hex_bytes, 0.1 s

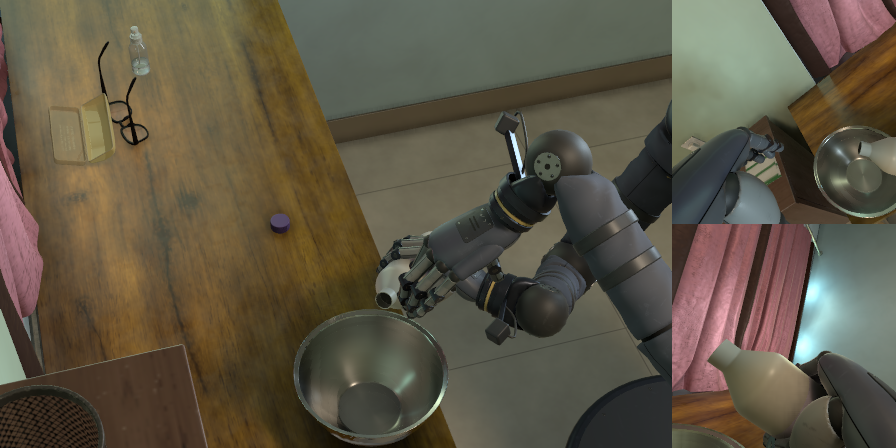R 72 1258 1029, -82 55 15, -38 -72 57, 28, tips 16 20 122, 21 66 124, 4 60 124, -13 65 121, -28 85 110. L 136 1066 864, 0 100 0, 96 0 27, 96, tips 15 12 123, 21 -106 124, 4 -106 125, -13 -107 122, -28 -104 102. Camera 1419, 0 74 67, 100 1 0

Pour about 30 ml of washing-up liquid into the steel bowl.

7ED8067F88007AD77FDD2800800800800800800800800800800800800800800800800800800800800800000800800800800800800800800800800800800800800800
